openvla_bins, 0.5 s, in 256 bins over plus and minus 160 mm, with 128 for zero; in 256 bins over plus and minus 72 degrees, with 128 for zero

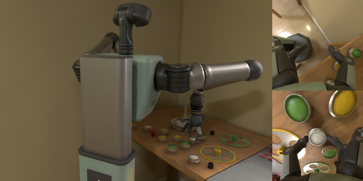R 333 274 1289, -1 97 22, -27 -22 94, 46, tips 0 -33 145, 23 100 131, 0 31 147, -23 103 129. L -123 156 1377, -51 83 22, 7 -21 98, 59, tips 0 40 145, 23 -101 131, 0 -38 147, -23 -102 129. Base. Camera 582, 1 -98 -22

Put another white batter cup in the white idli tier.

128 128 128 128 128 128 59 128 135 126 128 119 135 128 117 124 128 120 134 128 128 128 128 128 128 121 128 128 128 128 128 128 128 128 128 128 128 128 128 128 128
